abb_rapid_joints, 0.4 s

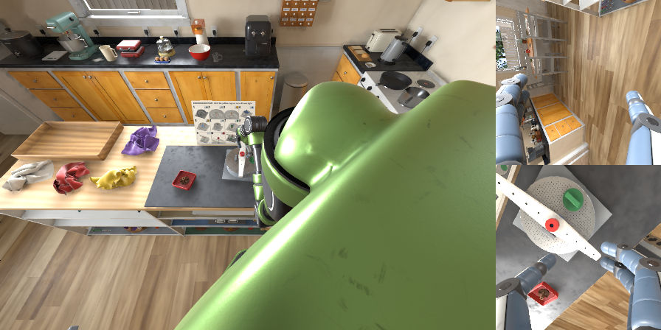R joints 45 5 121 21 -90 154, 416 -496 243, 1 0 -100, -98 21 -1, 59, tips 0 -38 145, 12 38 146, -12 37 147. L joints 30 -18 140 0 -107 0, 408 408 267, 71 41 -57, -49 -28 -82, 126, tips 0 75 145, 12 -74 147, -12 -74 147. Torso joints 768. Base. Head -54 56. Camera 74 -58 922, 33 -45 -83, -81 -59 0
T_ROB_R: MoveAbsJ [44.6,4.7,120.6,20.5,-89.5,153.9], vmax, fine, tool0;
T_ROB_R: g_MoveTo 59.1;
T_ROB_R: Set_thumb [0.0,-38.4,145.1];
T_ROB_R: Set_index [11.5,38.1,146.1];
T_ROB_R: Set_middle [-11.5,37.5,146.8];
T_ROB_L: MoveAbsJ [29.7,-17.5,139.7,-0.1,-106.9,0.3], vmax, fine, tool0;
T_ROB_L: g_MoveTo 126.1;
T_ROB_L: Set_thumb [0.0,75.2,145.4];
T_ROB_L: Set_index [11.5,-74.1,146.5];
T_ROB_L: Set_middle [-11.5,-74.1,146.5];
Set_torso [768.3];
Set_base [0.0,0.0,0.0];
Set_head [-53.8,55.8];

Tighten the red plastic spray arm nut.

T_ROB_R: MoveAbsJ [45.1,1.1,126.8,20.8,-92.6,154.6], vmax, fine, tool0;
T_ROB_R: g_MoveTo 60.1;
T_ROB_R: Set_thumb [0.0,-38.6,145.1];
T_ROB_R: Set_index [11.5,38.8,146.4];
T_ROB_R: Set_middle [-11.5,38.2,146.0];
T_ROB_L: MoveAbsJ [29.7,-17.4,139.7,-0.1,-106.9,0.3], vmax, fine, tool0;
